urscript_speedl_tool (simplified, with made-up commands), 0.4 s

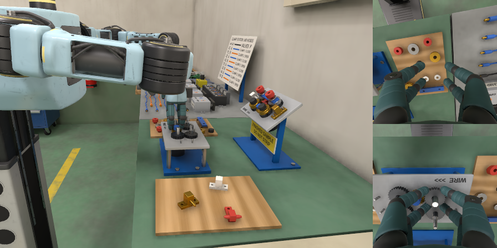R -27 290 796, 0 100 0, -16 0 99, 20, tips 19 -18 129, 19 18 130, -19 16 130, -19 -16 129. L -71 255 1075, 0 100 0, 1 0 100, 36, tips 19 26 131, 19 -26 131, -19 -26 131, -19 26 131. Base. Camera 392, 1 34 94, 100 -3 0

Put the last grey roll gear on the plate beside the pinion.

right: speedl(in_tool([0.000, 0.003, 0.003, 0.00, 0.00, 0.00]), a=5)
right: rq_move(243)
right: set_thumb([0.000, 0.000, 0.000])
right: set_index([0.000, 0.000, 0.000])
right: set_middle([0.000, 0.000, 0.000])
right: set_ring([0.000, 0.000, 0.000])
left: speedl(in_tool([0.000, 0.000, 0.000, 0.00, 0.00, 0.00]), a=5)
left: rq_move(173)
left: set_thumb([0.000, 0.000, 0.000])
left: set_index([0.000, 0.000, 0.000])
left: set_middle([0.000, 0.000, 0.000])
left: set_ring([0.000, 0.000, 0.000])
set_base([0.000, 0.000, 0.000])
